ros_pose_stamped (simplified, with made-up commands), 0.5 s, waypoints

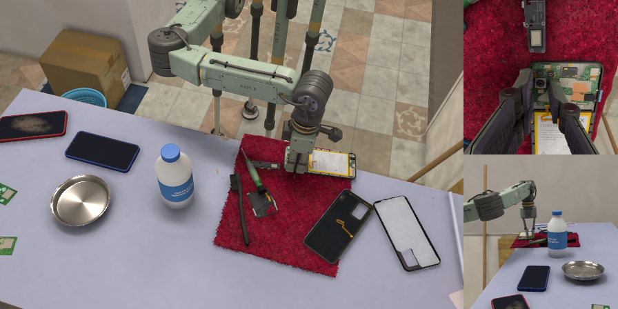R 500 475 29, 2 1 -100, -86 -51 -2, 16. Camera 1045 717 886, -44 -36 -82, -64 76 1
pose: {position: {x: 0.5005, y: 0.4751, z: 0.0293}, orientation: {x: -0.870, y: 0.494, z: -0.007, w: 0.010}}
gripper: {position: 0.0162}

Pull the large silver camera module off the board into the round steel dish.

pose: {position: {x: 0.5004, y: 0.4750, z: 0.0135}, orientation: {x: -0.870, y: 0.494, z: -0.004, w: 0.009}}
gripper: {position: 0.0102}
